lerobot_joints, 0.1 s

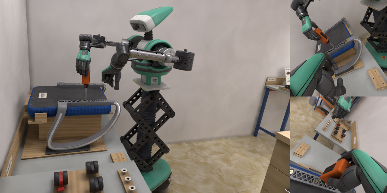R joints 97 13 -85 85 97 -58 -11, 461 151 444, 3 2 -100, 16 99 2, 35, tips 24 18 125, 21 68 126, 4 67 125, -12 58 121, -27 63 110. L joints 58 96 -49 93 131 -89 -81, 366 446 436, 1 0 -100, -16 99 -1, 13, tips 17 -27 106, 17 -66 107, 6 -43 74, -10 -41 65, -21 -39 59. Torso joints 295. Base. Camera 622 1466 739, -37 -88 -30, -93 36 10
{"right_j1.pos": 97.2, "right_j2.pos": 13.1, "right_j3.pos": -84.5, "right_j4.pos": 84.6, "right_j5.pos": 97.3, "right_j6.pos": -58.3, "right_j7.pos": -10.9, "right_grip.pos": 36, "right_thumb_x.pos": 24.5, "right_thumb_y.pos": 17.6, "right_thumb_z.pos": 124.7, "right_index_x.pos": 20.7, "right_index_y.pos": 68.2, "right_index_z.pos": 126.1, "right_middle_x.pos": 3.7, "right_middle_y.pos": 66.6, "right_middle_z.pos": 125.0, "right_ring_x.pos": -11.8, "right_ring_y.pos": 58.1, "right_ring_z.pos": 121.1, "right_little_x.pos": -27.1, "right_little_y.pos": 63.2, "right_little_z.pos": 109.6, "left_j1.pos": 58.0, "left_j2.pos": 96.0, "left_j3.pos": -49.0, "left_j4.pos": 92.9, "left_j5.pos": 130.7, "left_j6.pos": -88.9, "left_j7.pos": -81.3, "left_grip.pos": 13, "left_thumb_x.pos": 17.2, "left_thumb_y.pos": -27.0, "left_thumb_z.pos": 106.1, "left_index_x.pos": 17.3, "left_index_y.pos": -66.3, "left_index_z.pos": 107.5, "left_middle_x.pos": 5.9, "left_middle_y.pos": -43.1, "left_middle_z.pos": 73.8, "left_ring_x.pos": -9.8, "left_ring_y.pos": -40.7, "left_ring_z.pos": 65.5, "left_little_x.pos": -21.1, "left_little_y.pos": -39.2, "left_little_z.pos": 59.3, "t1.pos": 294.9, "forward.pos": 0.0, "left.pos": 0.0, "turn_left.pos": 0.0}

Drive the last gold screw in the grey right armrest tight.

{"right_j1.pos": 97.4, "right_j2.pos": 13.1, "right_j3.pos": -84.8, "right_j4.pos": 84.6, "right_j5.pos": 97.5, "right_j6.pos": -58.2, "right_j7.pos": -10.8, "right_grip.pos": 21, "right_thumb_x.pos": 18.5, "right_thumb_y.pos": 51.2, "right_thumb_z.pos": 114.4, "right_index_x.pos": 20.3, "right_index_y.pos": 46.4, "right_index_z.pos": 118.9, "right_middle_x.pos": 4.3, "right_middle_y.pos": 56.9, "right_middle_z.pos": 121.0, "right_ring_x.pos": -12.0, "right_ring_y.pos": 59.3, "right_ring_z.pos": 121.0, "right_little_x.pos": -27.2, "right_little_y.pos": 63.5, "right_little_z.pos": 109.6, "left_j1.pos": 58.1, "left_j2.pos": 96.1, "left_j3.pos": -49.0, "left_j4.pos": 93.1, "left_j5.pos": 130.8, "left_j6.pos": -88.9, "left_j7.pos": -81.3, "left_grip.pos": 13, "left_thumb_x.pos": 17.1, "left_thumb_y.pos": -27.1, "left_thumb_z.pos": 106.1, "left_index_x.pos": 17.3, "left_index_y.pos": -66.2, "left_index_z.pos": 107.4, "left_middle_x.pos": 5.8, "left_middle_y.pos": -43.2, "left_middle_z.pos": 74.0, "left_ring_x.pos": -9.9, "left_ring_y.pos": -40.7, "left_ring_z.pos": 65.5, "left_little_x.pos": -21.4, "left_little_y.pos": -39.3, "left_little_z.pos": 58.8, "t1.pos": 294.3, "forward.pos": 0.1, "left.pos": 0.0, "turn_left.pos": 0.0}
